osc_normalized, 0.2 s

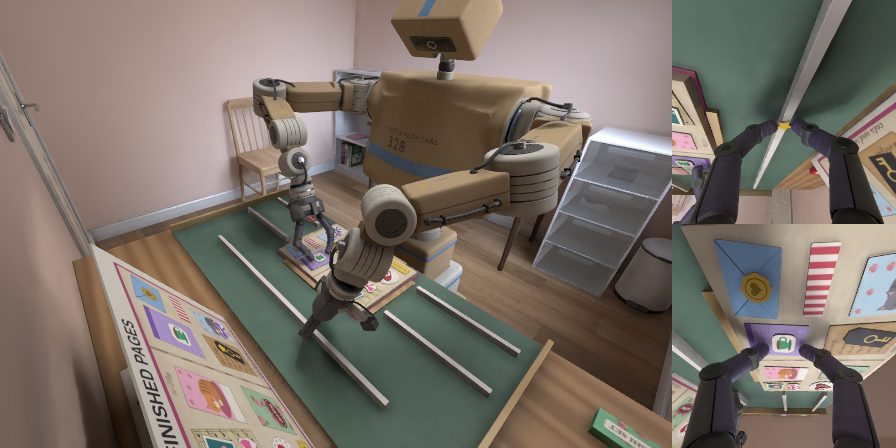R 393 -54 45, 3 43 -90, -100 8 0, 34, tips 0 -25 146, 0 25 147. L 547 113 36, 12 -40 -91, 96 29 0, 15, tips 0 16 146, 0 -15 146. Base. Camera 798 448 524, -58 -63 -52, -74 67 2

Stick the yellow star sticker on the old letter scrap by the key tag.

[-0.029, 0.003, 0.025, -0.004, 0.029, 0.000, 0.45, 0.000, 0.000, 0.000, 0.000, 0.000, 0.000, 0.001, 0.003, 0.003, 0.000, 0.000, 0.000, 1.00, 0.000, 0.000, 0.000, 0.000, 0.000, 0.000, 0.000, 0.000, 0.000]
